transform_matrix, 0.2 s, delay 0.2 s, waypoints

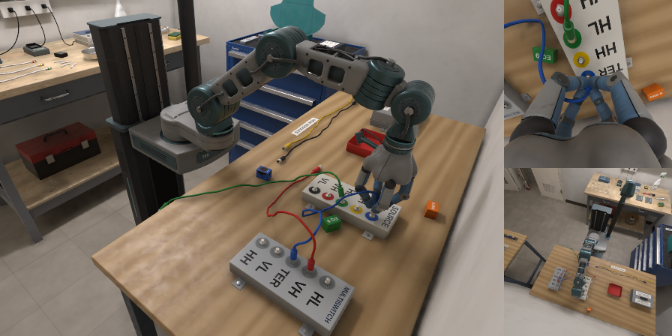R 706 35 77, -2 1 -100, 90 43 -1, 7, tips 0 -12 157, 13 0 157, 0 14 157, -13 0 157. Base. Camera 817 -604 583, -49 64 -58, 78 62 2
matrix: -0.426 0.904 -0.019 0.706 0.904 0.427 0.007 0.035 0.014 -0.014 -1.000 0.077; gripper: 0.007; thumb: 0.000 -0.012 0.157; index: 0.013 0.000 0.157; middle: 0.000 0.014 0.157; ring: -0.013 0.000 0.157
base: 0.000 0.000 0.000

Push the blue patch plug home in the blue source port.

matrix: -0.418 0.908 -0.019 0.705 0.908 0.419 0.006 0.036 0.013 -0.015 -1.000 0.065; gripper: 0.000; thumb: 0.000 0.020 0.134; index: -0.030 0.000 0.119; middle: 0.000 -0.029 0.119; ring: 0.031 0.000 0.118
